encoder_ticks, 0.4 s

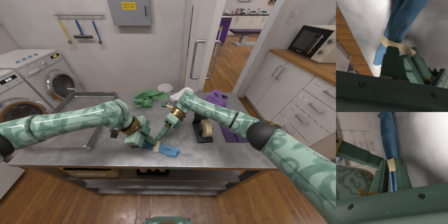R joints 71 15 -75 69 148 -96 10, 440 41 37, -55 62 -56, 63 -14 -77, 14. L joints 77 44 -82 120 102 -74 -8, 406 64 47, -1 -50 -86, 98 -16 8, 0. Torso joints 299. Base. Head 0 45. Camera 163 0 477, 71 0 -71, 0 -100 0
2860,2220,1195,2833,3730,955,2159,14,2919,2550,1116,3411,3212,1211,1958,0,299,0,0,2048,2048,2560

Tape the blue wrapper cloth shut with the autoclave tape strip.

2860,2220,1195,2832,3730,955,2159,14,2889,2554,1130,3417,3184,1256,1941,0,299,0,0,2048,2047,2560
